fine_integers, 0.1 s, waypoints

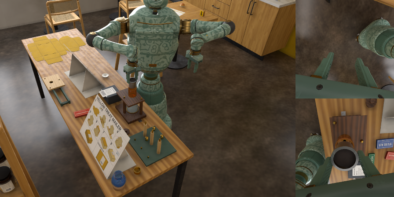R 461 -158 291, 0 0 -100, 64 -77 0, 57. L 399 245 340, 0 1 -100, -82 -57 0, 49. Base. Camera 1823 -153 1292, -76 6 -65, 4 100 4
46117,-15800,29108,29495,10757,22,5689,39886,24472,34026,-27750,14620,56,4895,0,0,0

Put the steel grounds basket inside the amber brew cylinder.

46111,-15793,26452,29492,10804,-19,5097,39925,24455,34016,-27748,14620,61,4895,25,57,5
